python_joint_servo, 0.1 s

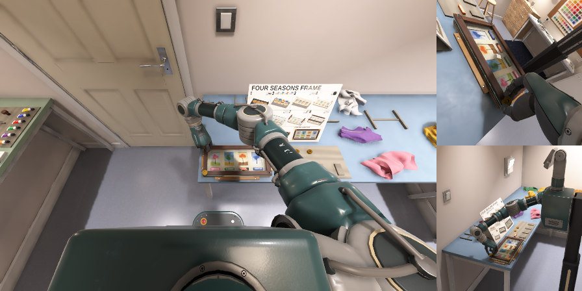R joints 66 -7 -100 44 93 -102 -157, 469 62 834, 0 1 -100, -86 -52 0, 17, tips 15 31 124, 24 62 125, 6 64 125, -10 43 56, -22 42 51. Torso joints 792. Base. Head 0 62. Camera 119 -1 1494, 47 0 -88, 0 -100 0
arm.servo_j([1.153, -0.120, -1.751, 0.773, 1.616, -1.781, -2.739])
arm.gripper.move(0.017)
arm.move_thumb(0.015, 0.031, 0.124)
arm.move_index(0.024, 0.062, 0.125)
arm.move_middle(0.006, 0.064, 0.125)
arm.move_ring(-0.010, 0.043, 0.056)
arm.move_little(-0.022, 0.042, 0.051)
torso.move(0.792)
base.move(0.000, 0.000, 0.000)
head.move(0.001, 1.081)

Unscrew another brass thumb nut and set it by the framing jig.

arm.servo_j([1.151, -0.121, -1.751, 0.770, 1.613, -1.780, -2.729])
arm.gripper.move(0.002)
arm.move_thumb(0.015, 0.037, 0.123)
arm.move_index(0.024, 0.060, 0.124)
arm.move_middle(0.006, 0.060, 0.124)
arm.move_little(-0.021, 0.041, 0.052)
